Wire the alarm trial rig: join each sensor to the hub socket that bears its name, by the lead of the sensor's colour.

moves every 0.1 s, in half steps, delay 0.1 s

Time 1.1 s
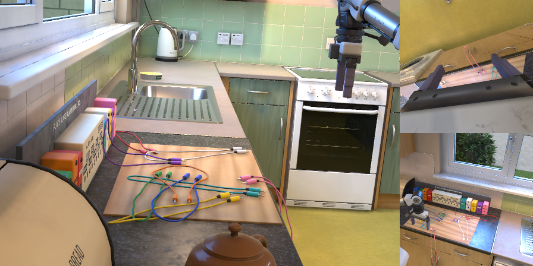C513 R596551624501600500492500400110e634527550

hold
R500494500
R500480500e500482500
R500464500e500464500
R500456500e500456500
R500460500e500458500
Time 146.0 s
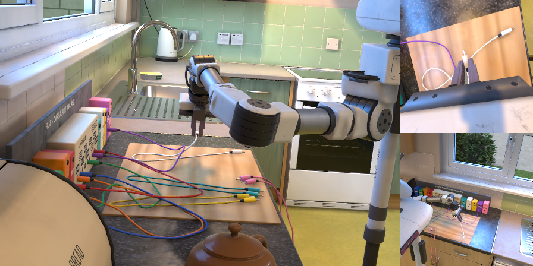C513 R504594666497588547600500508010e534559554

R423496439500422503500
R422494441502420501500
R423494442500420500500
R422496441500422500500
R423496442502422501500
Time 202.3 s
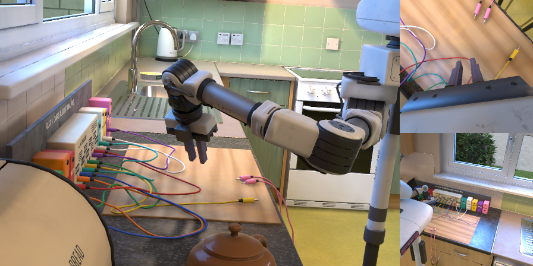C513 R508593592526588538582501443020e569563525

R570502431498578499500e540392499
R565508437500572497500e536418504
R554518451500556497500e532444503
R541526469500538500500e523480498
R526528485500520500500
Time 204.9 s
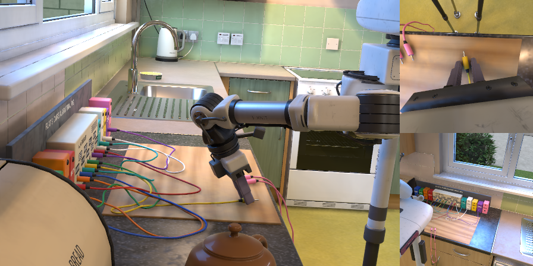C513 R536609575545588514528500404023e586545521

hold
hold
hold
hold
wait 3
R497490503500498500500
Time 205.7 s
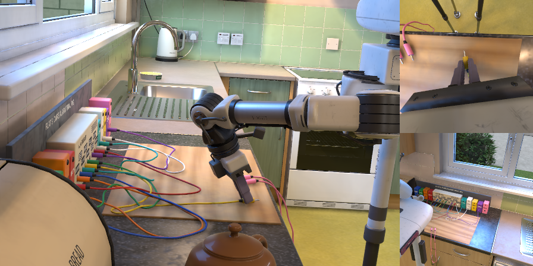C513 R536609575545588514528500404011e586545521

R495478509500494500500
R485460524500480500500
R475448546500466500500e484466513
R462440567500450500500e482458516
R454438581500438500500e480458517
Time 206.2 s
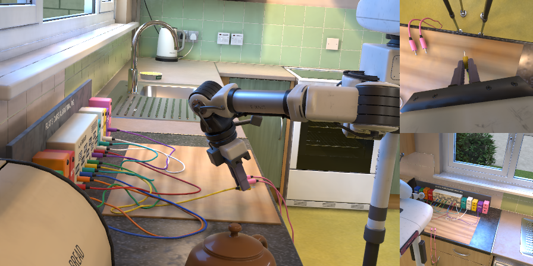C513 R533601580543588519541500409011e585540522

R450436589502434501500e480462517
R448438592502434501500e477484512
R446446593503436500500e471490513
R444456593504438501500e462500515
R438472594502442501500e452496520
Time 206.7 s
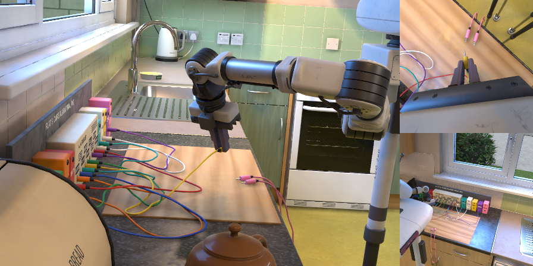C513 R520585604525588539585499447011e578532527

R434486596502446501500e439502527
R430496598502450501500e434494536
R428500599502452501500e429498542
R428500599502452501500e426500548
R428502599502450501500e425504553
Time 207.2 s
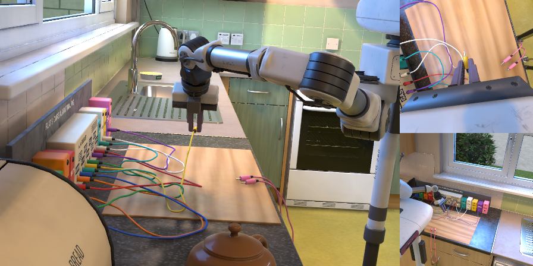C513 R502581629504588547600499494011e561531536

R430502598500450503500e425506560
R430502598500450503500e427504567
R432506589500446503500e434498570
R436510577502440501500e443496569
R442516561502432501500e448506566
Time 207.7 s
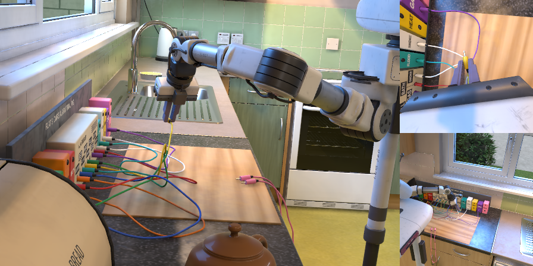C513 R484582655482589543592499540011e542531553

R446522549500424503500e450514567
R447526545500420503500e452508577
R447526545500420500500e458492592
R447526542500422500500e457508596
R447526539499426502500e457522602
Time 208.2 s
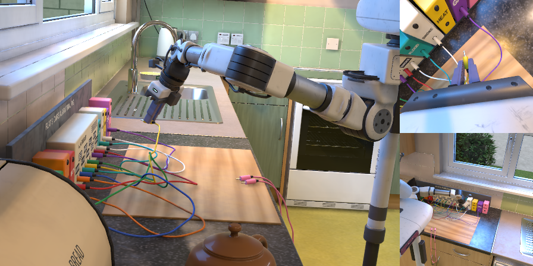C513 R469588669459589522545499589011e529532573

R446530531499440502500e466524591
R445530522499456502500e477520575
R447528508499476502500
R453522500
R466514498
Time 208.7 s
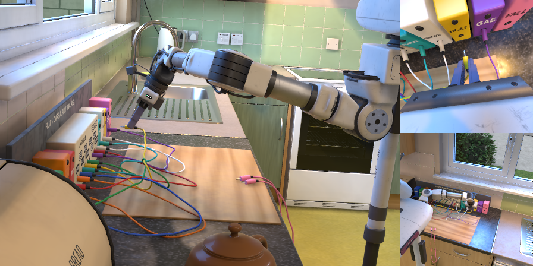C513 R455595677454589500499500600011e521538595

R480506499
R489502501
hold
hold
hold
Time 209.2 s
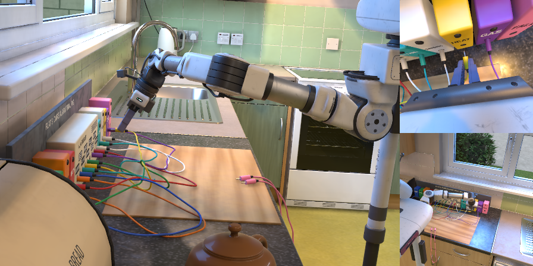C513 R450597676453588500499500600011e520540597

R497502500
R494506501
R492512501500498500500
R490514500
R487514500
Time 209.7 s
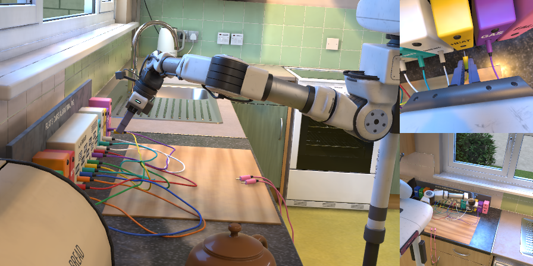C513 R448599676453588499499500600011e519541597

R484512500
R483506499
R483502499
R484500500
R480502499
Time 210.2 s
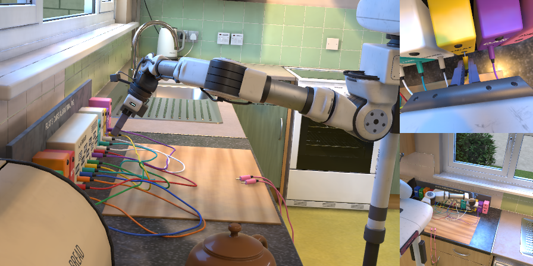C513 R445600676454589499499500600011e519543599

R479502501
R477502499
R477502499
R477502499
hold
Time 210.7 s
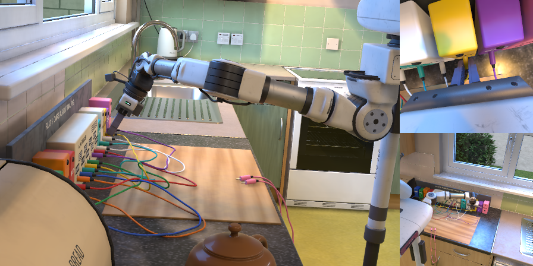C513 R442600676455589499498500600011e518544602

hold
hold
R494504498
R503504500
R506504499
hold
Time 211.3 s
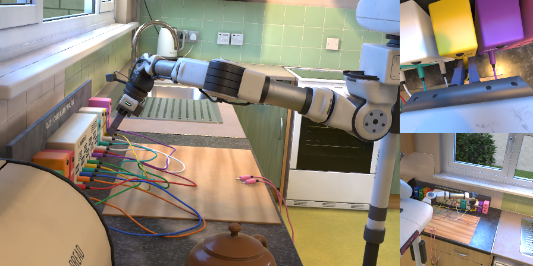C513 R442600676453588499499500600011e518543601

R504502498
hold
R504502498498500499510
R504502498498500499509
hold
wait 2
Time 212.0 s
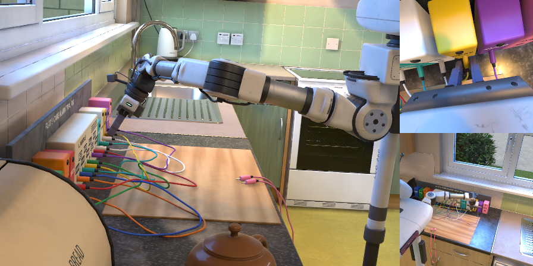C513 R443601676453588499499500600020e519543600

hold
R504494501
R512486502
R526472500
R541464495501498498500
R556464479501492496500
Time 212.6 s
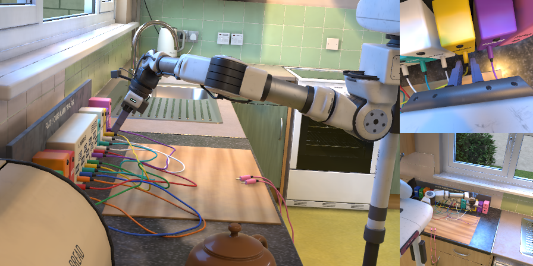C513 R446596676453588499499500600020e519541599

R566470458501486493500
R571478436502478488500
R572484419501472486500
R571488411503470484500
R572490409503470484503e530490423
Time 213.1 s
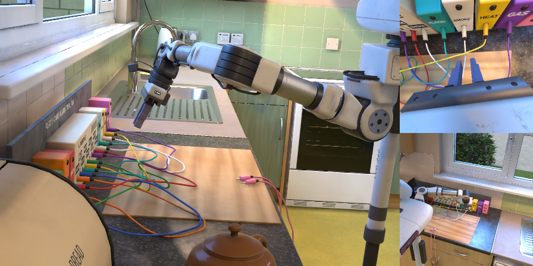C513 R464590661461592493481500598020e524533585

R570490412504470485500e531498425
R565492419504472485500e533498429
R549494437503478490500
R532496459502486491500
R515498482501492496500
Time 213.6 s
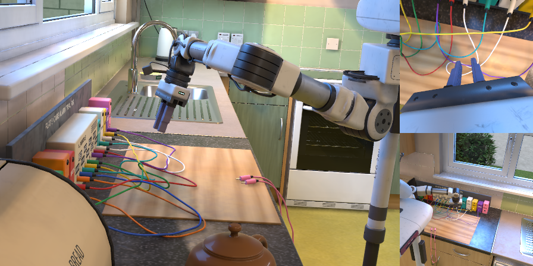C513 R480587641473596489458499591023e532531566

hold
hold
hold
B498502500
B494508500
B488517500
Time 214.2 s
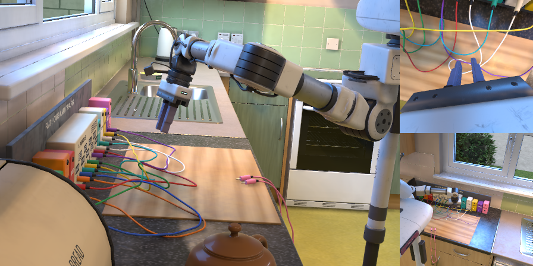C513 R482587639475596488456500590023e534531564

B481526500
B476532499
B474535499
B474536499
B475535500
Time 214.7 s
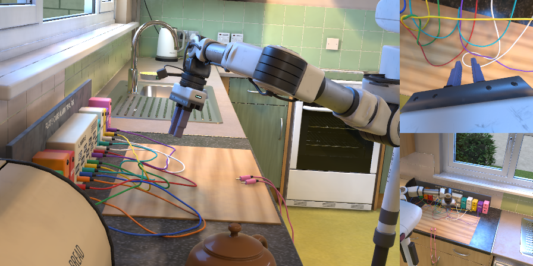C513 R492587626475596488456500590023e544531551

B478531500
R500500500 B482524500
B488516499
B494508500
hold
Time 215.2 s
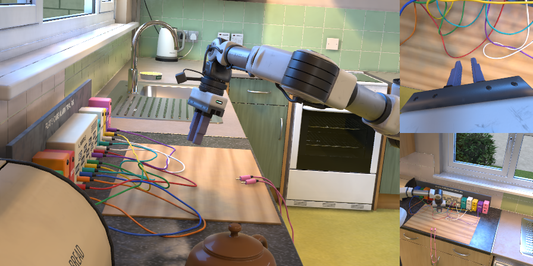C513 R504587611475596489457499590023e555531536

hold
hold
hold
hold
R517502501499500502500
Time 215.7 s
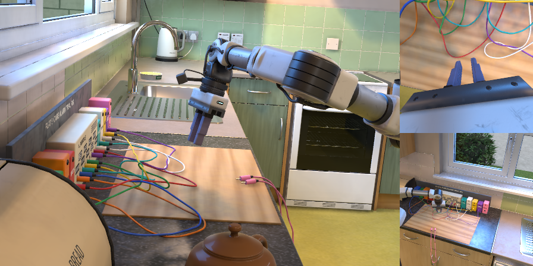C513 R504587611475596488457500590023e556531535

R537506505497500503500
R567510506498500506500
R592512508496500507500e504514483
R606514510495500509500e499518489
R610518511495500509500
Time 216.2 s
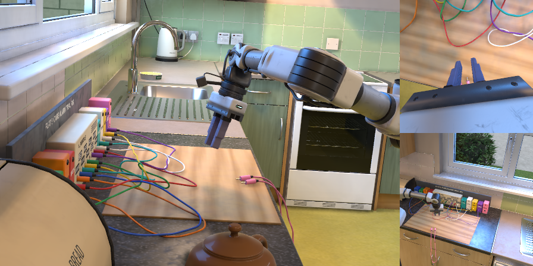C513 R517589612471595486457500590023e557530533

R612518509495500509500
R605520509495498509500
R576528506495498506500
R546534501497500503500
R520532498
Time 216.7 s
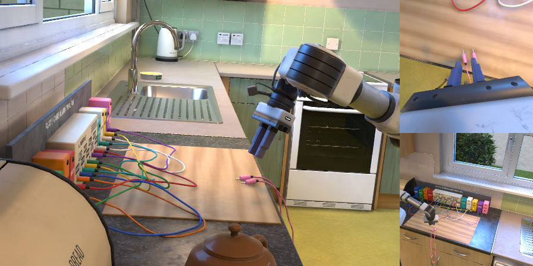C513 R544594614462591482456500590023e557528536

R504524498500500500500
R497514500
R497506500
hold
R498500499
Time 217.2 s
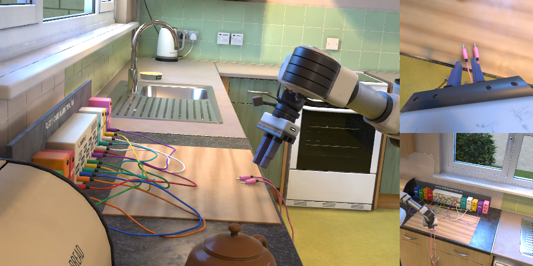C513 R546599614462591482456500590023e556529537

hold
hold
hold
R495508496500500497500
R488516493501500496500
R482526488502498494500
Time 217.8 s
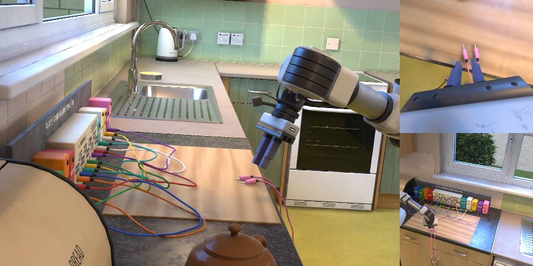C513 R545600613462591482456500590023e556530536

R480532486502498494500e500532482
R485534490
R491530495501500498500
R497520497501500498500
R498512499
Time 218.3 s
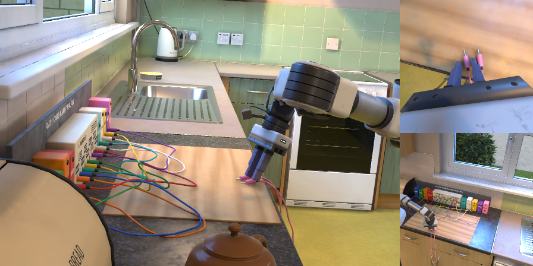C513 R541608611466593483455500590023e555536532

R500506500
hold
hold
R500500500500500500478
hold
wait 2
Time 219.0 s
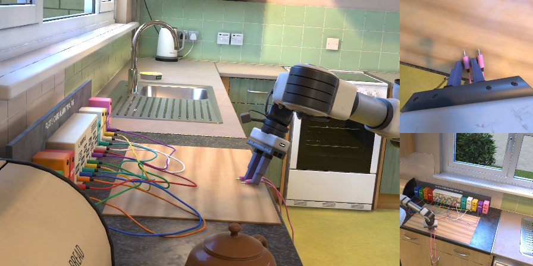C513 R541610611467593483455500590023e555537532

hold
hold
hold
hold
R498490499
R496478499
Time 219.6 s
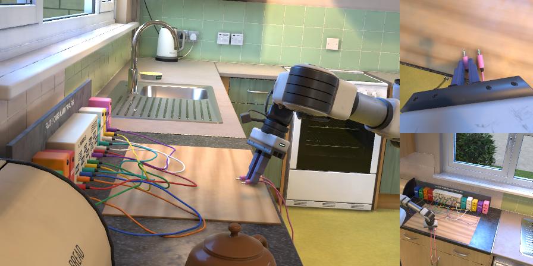C513 R541610611467593483455500590011e555537532

R483462496500502500500
R467450493500504500500
R445448491500506500500
R426454489500510500500
R408468492500514500500
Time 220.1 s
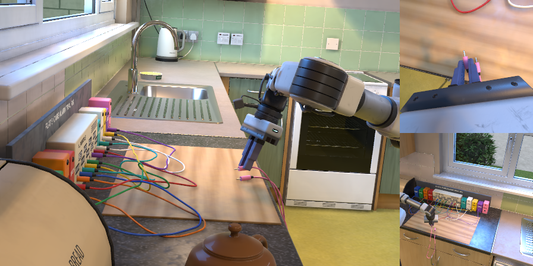C513 R534599609467593484458500591011e559533529

R396482494499516502500
R388490498499518502500
R385492498500520503500
R383494500502520501500
R382494498500520503500
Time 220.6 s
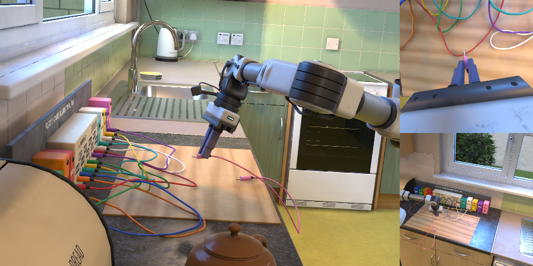C513 R506594608465593489472501596011e558535530

R382496498499520502500
R382496498499520502500
R385494498500520503500
R389498499502518501500
R399506500502514501500
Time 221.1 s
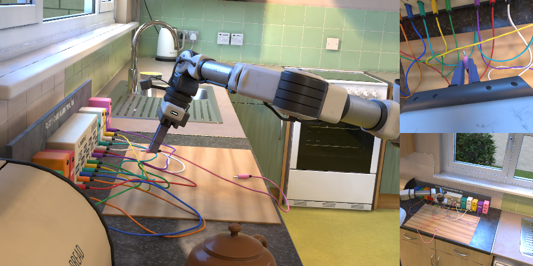C513 R475593608464593496490501600011e551540538

R413514501500510503500
R432518501
R450518500499502502500
R469512500
R480504502
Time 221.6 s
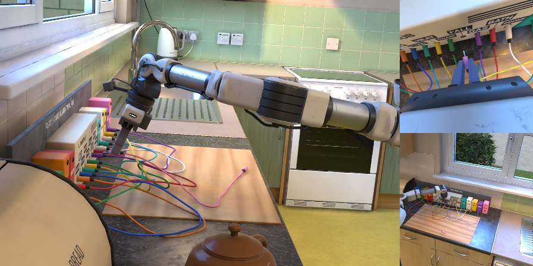C513 R454596607463593499498500600011e545546550

R489500501
hold
hold
hold
R497502500
R496506502
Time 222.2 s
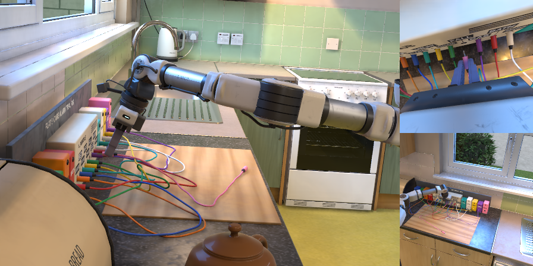C513 R451597608463593499498500600011e544547552

R492510504
R489514504502500501500
R487514503
R487512503
R489506501
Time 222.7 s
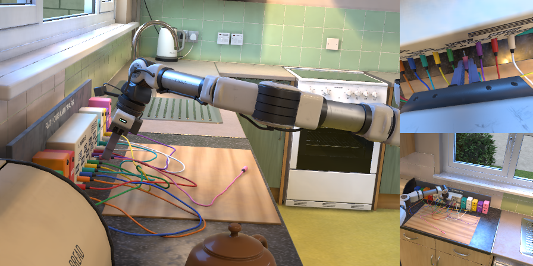C513 R449600608462593500498500600011e543549554

R492504501
R488500498
R487500500
R484500500
R482502500500500500500
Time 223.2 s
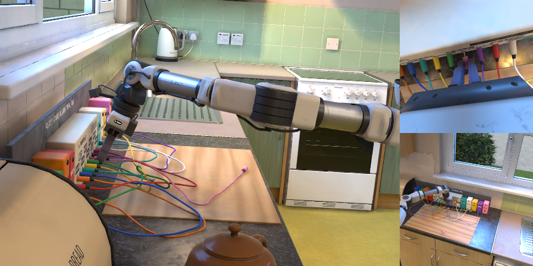C513 R446600608463593500498500600011e542550557

R479502501
R479502501
R477502499
R476502501
hold
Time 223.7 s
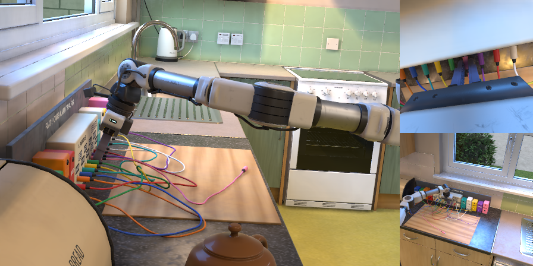C513 R443600608465594499498500600011e541550562

hold
R494500501
R502502501
R504500501
hold
